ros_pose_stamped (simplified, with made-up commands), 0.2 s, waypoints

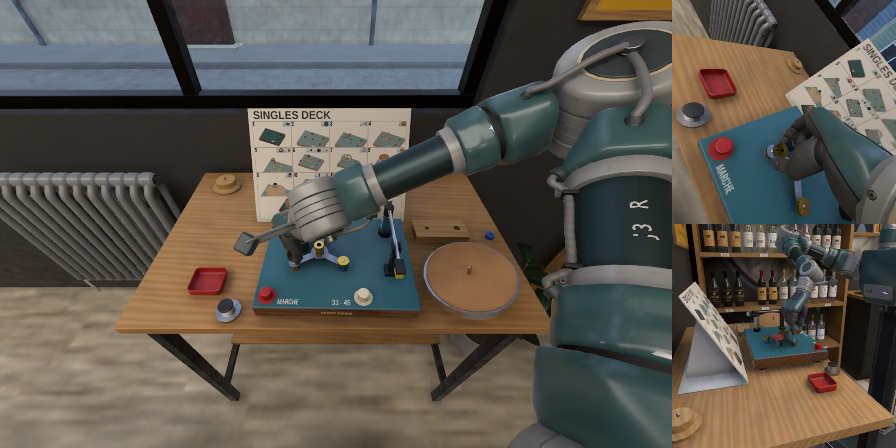R 486 -26 909, 0 0 -100, 95 30 0, 10, tips 14 29 124, 15 64 125, 6 45 63, -10 43 56, -22 42 51. Base. Camera 132 -24 1345, 68 -18 -71, -26 -97 0
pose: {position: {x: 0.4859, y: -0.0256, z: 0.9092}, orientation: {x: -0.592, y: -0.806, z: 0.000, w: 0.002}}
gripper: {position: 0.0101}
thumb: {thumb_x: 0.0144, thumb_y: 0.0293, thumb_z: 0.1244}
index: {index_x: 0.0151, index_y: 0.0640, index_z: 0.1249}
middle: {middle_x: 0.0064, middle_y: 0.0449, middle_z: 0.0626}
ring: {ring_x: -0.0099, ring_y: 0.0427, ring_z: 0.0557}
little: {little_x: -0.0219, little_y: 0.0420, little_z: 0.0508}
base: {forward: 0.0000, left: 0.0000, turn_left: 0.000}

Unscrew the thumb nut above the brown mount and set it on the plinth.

pose: {position: {x: 0.4482, y: -0.0176, z: 0.9002}, orientation: {x: -0.792, y: -0.610, z: 0.003, w: 0.001}}
gripper: {position: 0.0000}
thumb: {thumb_x: 0.0156, thumb_y: 0.0402, thumb_z: 0.1216}
index: {index_x: 0.0173, index_y: 0.0516, index_z: 0.1212}
middle: {middle_x: 0.0063, middle_y: 0.0450, middle_z: 0.0627}
ring: {ring_x: -0.0102, ring_y: 0.0421, ring_z: 0.0560}
little: {little_x: -0.0212, little_y: 0.0410, little_z: 0.0514}
base: {forward: 0.0004, left: -0.0001, turn_left: 0.000}
